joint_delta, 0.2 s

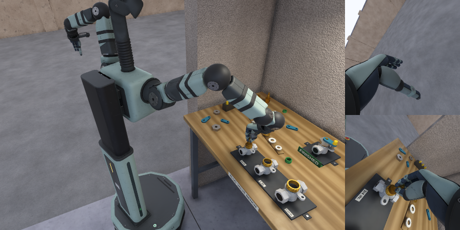R joints -11 127 124 89 -26 -62 -108, 304 -533 103, 0 0 -100, 46 89 0, 0, tips 15 36 103, 22 48 106, 5 44 105, -9 36 47. L joints 167 10 -115 111 -42 -23 -7, 75 627 324, 0 3 -100, -31 -95 -3, 81, tips 13 10 103, 18 -89 104, 3 -89 105, -11 -90 102. Torso joints 720. Base. Camera -441 -881 810, 52 62 -58, 73 -68 -7

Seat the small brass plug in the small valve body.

R502501500500501498501500t500519491i494484494m499489494r500500500 L500499500502500500500500 T501 B500500500
